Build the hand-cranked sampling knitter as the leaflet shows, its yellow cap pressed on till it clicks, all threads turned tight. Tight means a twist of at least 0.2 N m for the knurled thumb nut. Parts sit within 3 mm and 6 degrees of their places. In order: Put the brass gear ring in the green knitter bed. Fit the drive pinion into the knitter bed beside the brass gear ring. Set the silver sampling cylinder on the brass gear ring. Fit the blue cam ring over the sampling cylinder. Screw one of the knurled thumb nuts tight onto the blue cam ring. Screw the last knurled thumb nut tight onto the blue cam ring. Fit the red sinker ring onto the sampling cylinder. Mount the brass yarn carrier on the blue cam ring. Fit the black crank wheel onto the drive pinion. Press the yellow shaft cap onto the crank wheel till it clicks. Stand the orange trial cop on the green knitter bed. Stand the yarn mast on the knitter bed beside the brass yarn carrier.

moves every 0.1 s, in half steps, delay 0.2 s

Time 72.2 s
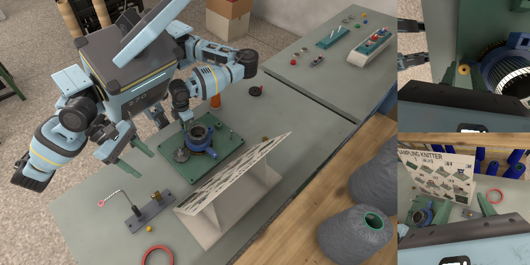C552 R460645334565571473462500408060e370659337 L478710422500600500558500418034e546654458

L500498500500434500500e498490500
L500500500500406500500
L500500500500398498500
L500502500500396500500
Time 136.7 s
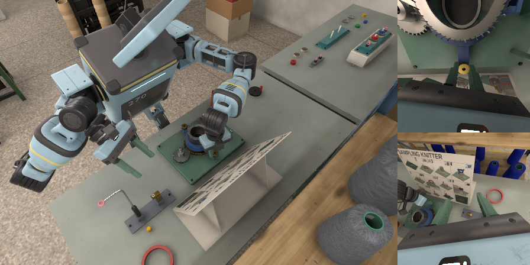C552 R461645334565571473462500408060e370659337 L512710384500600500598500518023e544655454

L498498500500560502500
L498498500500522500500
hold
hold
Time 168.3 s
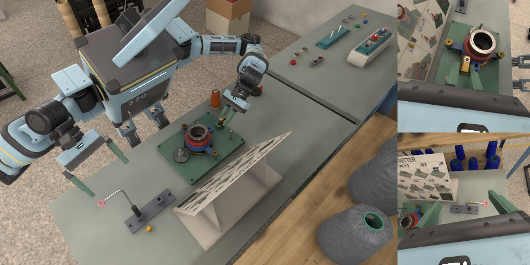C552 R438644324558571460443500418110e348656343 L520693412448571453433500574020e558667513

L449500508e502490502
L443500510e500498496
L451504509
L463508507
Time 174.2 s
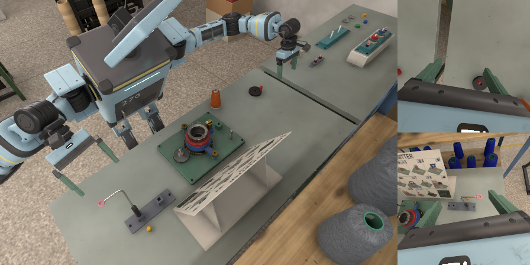C552 R426644325558571460443500418110e333656344 L600692491515597482424500435096e531658549

B466468500
B469471500
B473474500
B478479500
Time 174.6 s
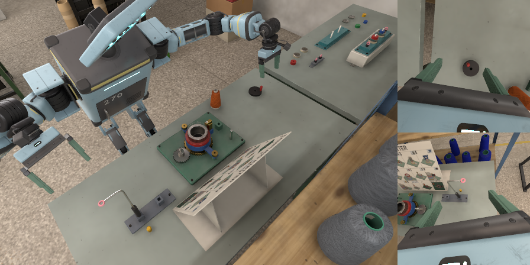C552 R404644327558571460443500418110e313656346 L579692493516597482424500435096e511658551

B484486500
B492493500
hold
hold
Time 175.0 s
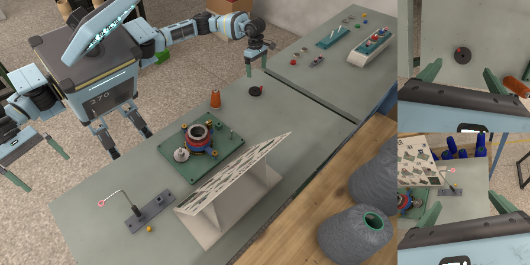C552 R392644328558571460443500418110e303656347 L566692494516597482424500435096e501658552

hold
hold
hold
hold
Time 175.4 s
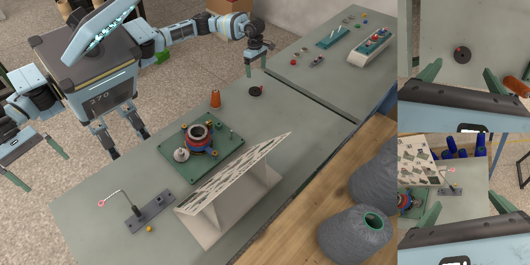C552 R393644328558571460443500418110e303656347 L567692494516597482424500435096e501658552

hold
L502516500
L502534500
L504556498
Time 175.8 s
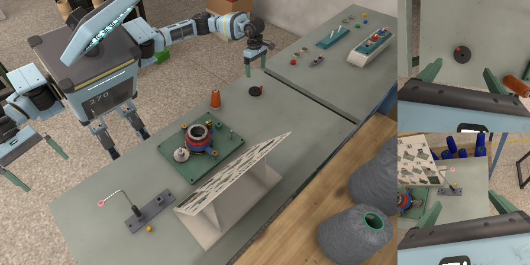C552 R393644328558571460443500418110e303656347 L567692494516597482424500435096e501658552

L506568494
L507560492
L504542494
L502520496
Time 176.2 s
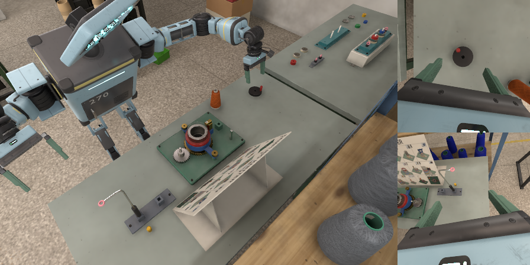C552 R393644328558571460443500418110e303656347 L568705494516597482424500435096e501659552

hold
hold
hold
L502514500498498500500
L502530500
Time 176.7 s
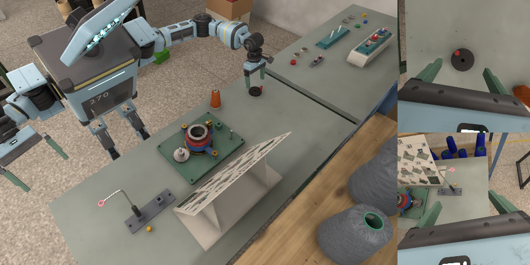C552 R393644328558571460443500418110e303656347 L569709493516597482424500435096e501660552

L504542498500498500500
L506544494
L506538494
L504528496
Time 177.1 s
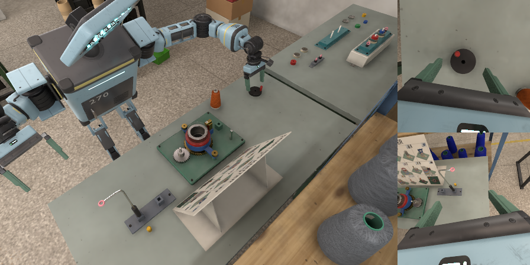C552 R393644328558571460443500418110e303656347 L570715492516597482425500434096e502661551

L502522496
L502516496
L502508498
hold
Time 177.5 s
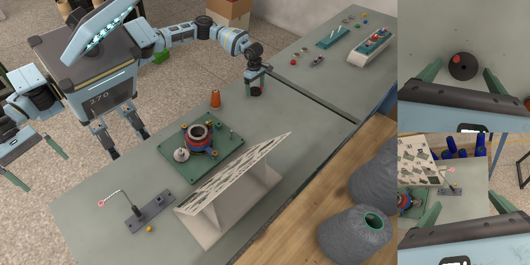C552 R393644328558571460443500418110e303656347 L571721492516597482425500434096e502663550

hold
L500500500500500500460
L500500500500500500460
L500500500500500500460
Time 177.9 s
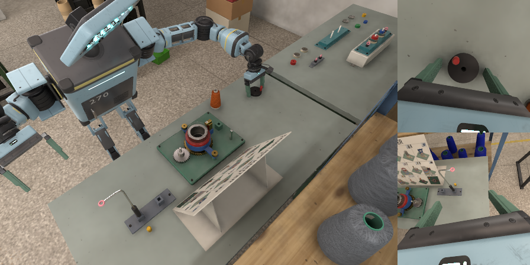C552 R393644328558571460443500418110e303656347 L571722491516597482425500434090e502663550

L500500500500500500460
L500500500500500500490
L500500500500500500490
L500496500500500500490
L500484500
L500468500
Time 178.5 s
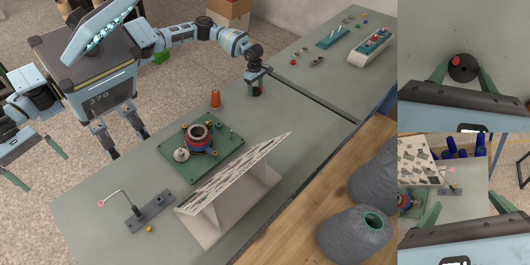C552 R393644328558571460443500418110e303656347 L571722491516597482425500434067e502663550

L500462500
L500466500
L500480500
L500492500
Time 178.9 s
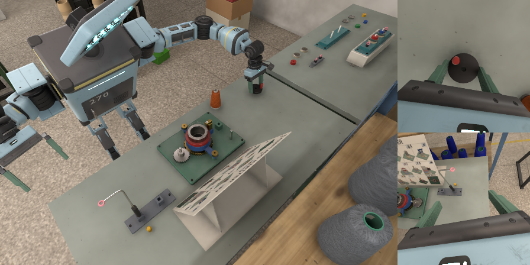C552 R393644328558571460443500418110e303656347 L571716491516597482425500434067e502662550

hold
hold
L500484500500502500500
L500462500500506500500
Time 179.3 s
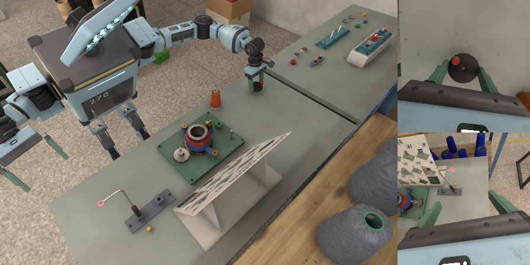C552 R393644328558571460443500418110e303656347 L571714491516597482425500434067e502662550

L500434500500512500500
L498414496500518500500
L491410485500526500500
L482416475500530500500
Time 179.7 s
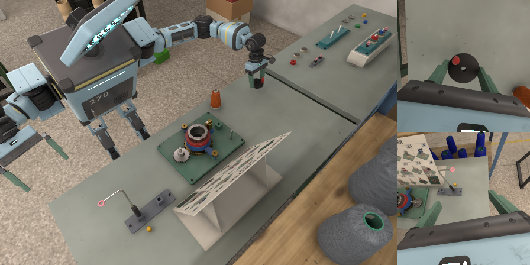C552 R393644328558571460443500418110e303656347 L571701491515597480420500441067e503660549

L469436458500534500500
L458456443500536502500e512494477
L453474433500536502500
L449480430500536500500
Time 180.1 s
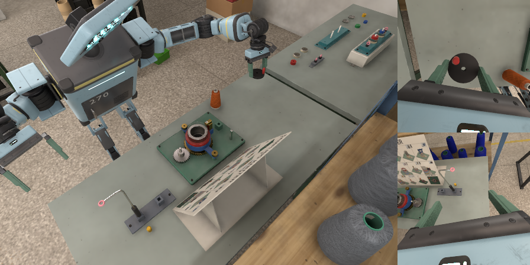C552 R393644328558571460443500418110e303656347 L565687484510597477409500459067e506659544

L445490428500536500500
L443492424500536500500
L441496422500536502500
L441498420500538502500
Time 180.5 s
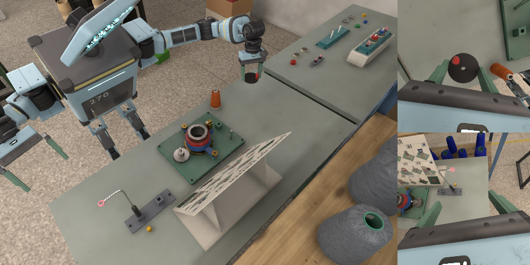C552 R393644328558571460443500418110e303656347 L554684469504597476401500486067e509660537

L441500422498536500500
L439498422498536500500
L439498422500536500500e512500443
L441500420500536500500
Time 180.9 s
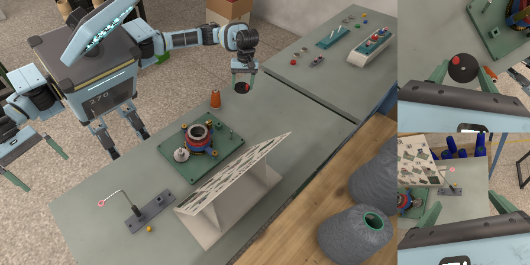C552 R393644328558571460443500418110e303656347 L540683449496597476401500517067e512661526

L441500422500536500500
L441500422500536502500
L441498422498536502500
L441500422498536500500
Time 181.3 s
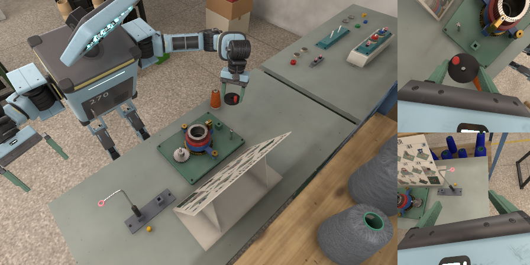C552 R393644328558571460443500418110e303656347 L528683434490597478409500540067e514662511

L441500424500536500500
L441500424500536500500
L441498422500536500500e487480425
L441498422498536500500e483472425
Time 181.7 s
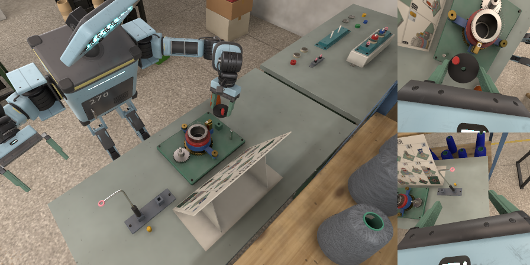C552 R393644328558571460443500418110e303656347 L514683414483597482425500567067e513662493

L441498424498536500500e477480422
L443500426500536500500
L445504426500536500500
L447504428498536500500
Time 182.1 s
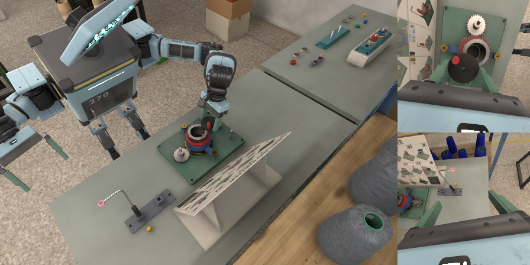C552 R393644328558571460443500418110e303656347 L503683399480597486444500583067e508657476

L449506432498536500500
L450510436500536500500
L456516443500536500500
L463524451498536500500
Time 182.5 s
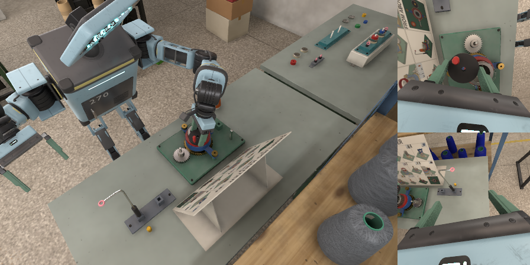C552 R393644328558571460443500418110e303656347 L492684384476597492469500595067e499656459

L478538470498534500500
L491550489500530500500
L498550498500522500500
L500540500500512500500
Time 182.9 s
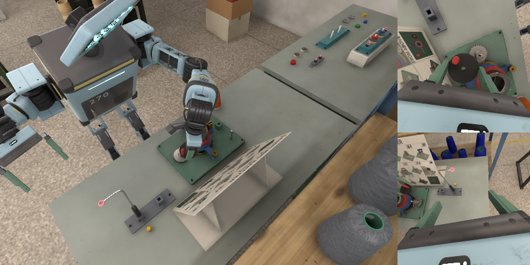C552 R393644328558571460443500418110e303656347 L485691375475597498495500600067e491657450

L500522500500506500500
hold
hold
hold
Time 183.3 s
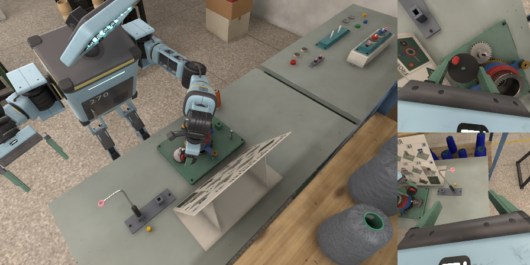C552 R393644328558571460443500418110e303656347 L485698375475597501504500600067e491660449

L493500514
L484502527
L475504538
L469504544
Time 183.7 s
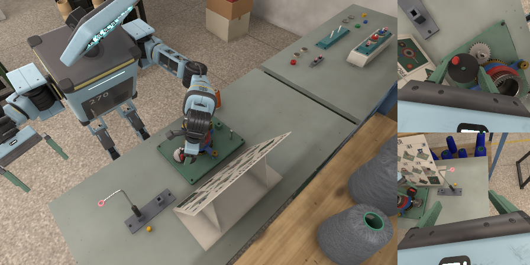C552 R393644328558571460443500418110e303656347 L483699377476597501504500600067e494661452

L467504546
L469504542
L480508529
L491512513
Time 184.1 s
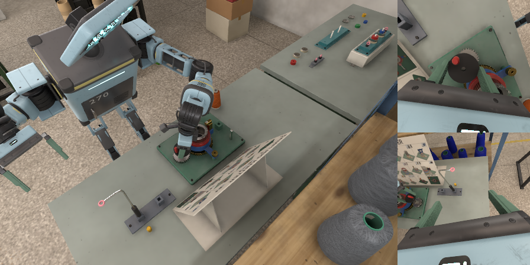C552 R393644328558571460443500418110e303656347 L476700388476597500504500600067e499665460

L496514504
L500516500
L500522500
L500530500
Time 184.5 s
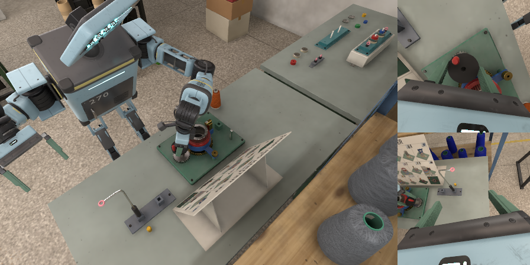C552 R393644328558571460443500418110e303656347 L475703388476597501504500600067e500667462

L500524500
L500516500
hold
hold
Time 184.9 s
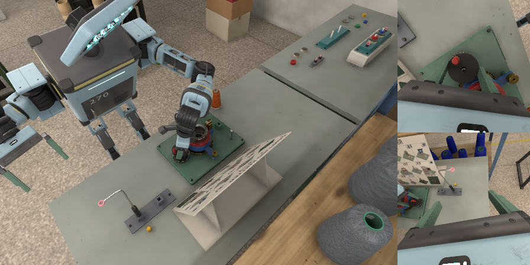C552 R393644328558571460443500418110e303656347 L475707388476597501504500600067e500670462

hold
L500504500502500500512
hold
hold
hold
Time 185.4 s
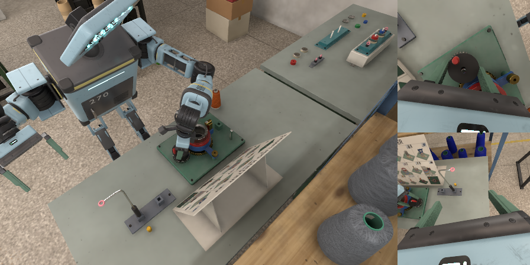C552 R393644328558571460443500418110e303656347 L475708388476597501504500600079e500670462

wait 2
R511512491500498500492 L504484500
R521526479500494500500 L508466501500496500500
R537544464500488500492 L512448499500486502500
R547558453500482500500 L514438501500478506500
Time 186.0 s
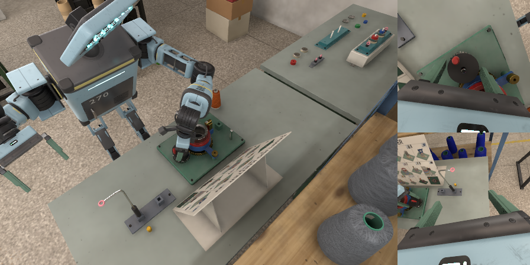C552 R394646327558571460444500417102e304657347 L476705389476597501503500600079e500668462

R555570454500474500492 L509446513499470510500
R557574460500468500500 L500460528497466510500
R553574466500464500492 L495468540497466510500
R548572471500464498500 L493472548497466510500
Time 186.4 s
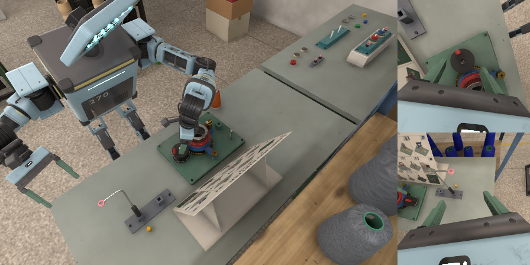C552 R405659318564571470458500409087e308664346 L478694390471596496485500599079e504665467

R548572475500464498492 L490474551497464510500
R548570477498464500500 L490474553497466510500
R548570479498462500492 L492476554497466510500
R547570481500462500500 L494476554495466510500
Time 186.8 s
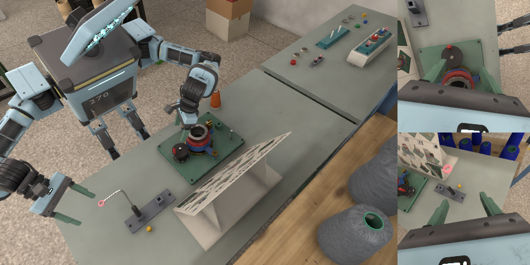C552 R416675311570571489484501401071e316672344 L476688401467593485459501591079e509666481

R547570483500464500492 L497476548493466510500
R547570485500464500500 L501476544493466510500
R549570489500462500492 L507476539495466508500
R550568495498462500500 L514474531493466508500
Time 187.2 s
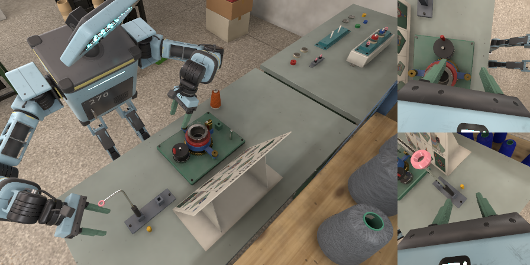C552 R428692307569571512516501401055e330678343 L475682413467589470434501576079e513666496

R554566506498466498492 L520474525493466508500
R553562516500472500500 L525476520493466508500
R543550519500482500492 L529476514492464505500e501486550
R529534514498492500500 L535476508492464503500e501484548
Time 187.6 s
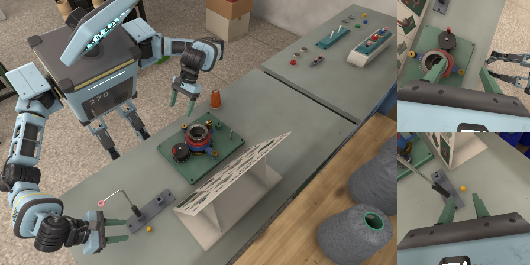C552 R439707308564571529541501409039e349680345 L479676419471586457417500556079e514665508

R512516507 L540474503492466503500
L544474497490466503500
R500500498500500500500 L549474491490466503500
L551476490490466503500
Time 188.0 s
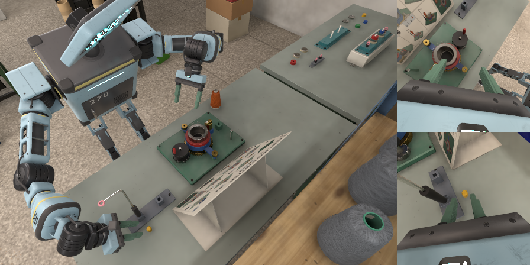C552 R443711311563571531544500410031e352682346 L486671420480582447406500535079e514662517

R500500500 L553476490490466501500
L551476492490466499500
L547478493490464499500
L541482493490464499500
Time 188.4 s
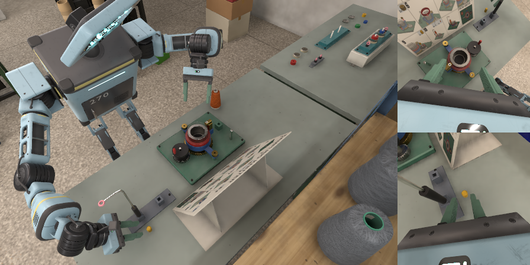C552 R443712310563571531544500410031e353682346 L497666419494577437400500510079e513660520

L530486494490468499500
L520492495490470499500
L510496499494476498500
L504498500496484498500
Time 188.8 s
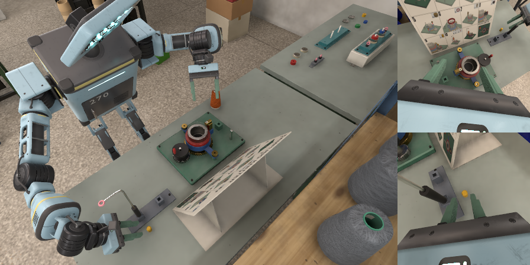C552 R443712310563571531544500410031e353682346 L505662417511572432401500484079e513660521

hold
hold
L500500500500500500500
L500500500
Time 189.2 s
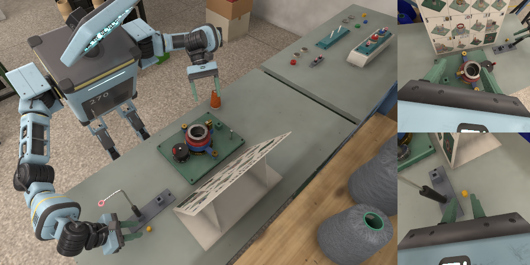C552 R443712310563571531544500410031e353682346 L506662417519570431403500474079e513660520

R504504502
R512512505
R522522508
R529528512
R529528514
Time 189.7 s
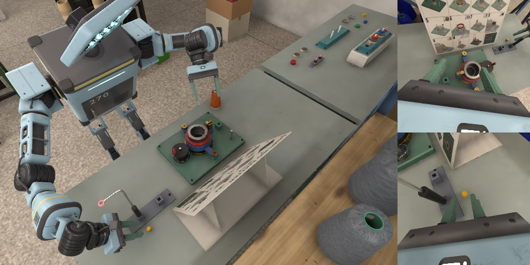C552 R445713311563571531544500410031e355682347 L506662417519570431403500474079e513660520

R521524510
R516518507 L500500500
R512514505
R508508503
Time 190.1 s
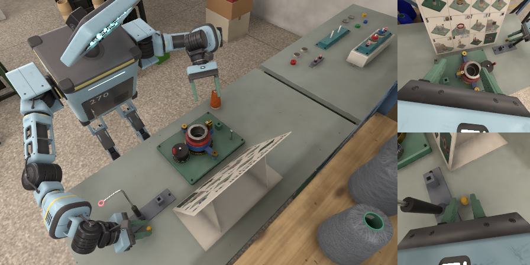C552 R450719313563571531544500410031e359684348 L506662417519570431403500474079e513660520

hold
hold
R500498500500500500469
hold
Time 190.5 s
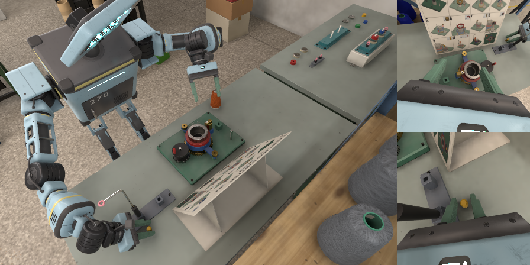C552 R452720314563571531544500410031e360684349 L506662417519570431403500474079e513660520

R500500500
hold
R500498500
R500484500
R500470500
